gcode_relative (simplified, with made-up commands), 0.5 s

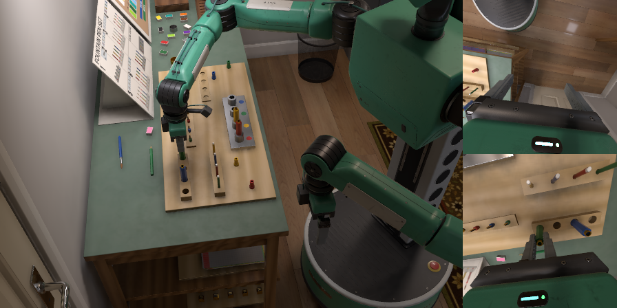R 623 -341 90, 0 0 -100, 42 91 0, 15. L 532 179 244, 0 0 -100, 42 91 0, 110. Base. Camera 1037 690 1230, -34 -59 -73, -85 53 -4

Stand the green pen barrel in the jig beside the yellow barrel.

T1 G91 G1 X-62.1 Y-20.9 Z51.3 A0.0 B0.0 C0.0 S9.4
T2 G91 G1 X0.2 Y0.3 Z-0.1
